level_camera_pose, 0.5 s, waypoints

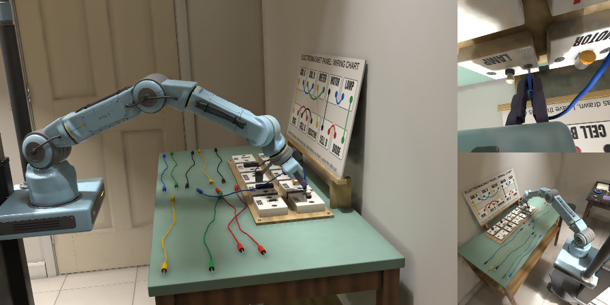R 188 432 1288, 57 82 8, -13 -1 99, 11. Base. Camera 1304, -1 25 97, 100 6 0
R547608572557582508487499599011 B500500500

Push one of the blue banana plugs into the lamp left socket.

R547610572557582508487499599000
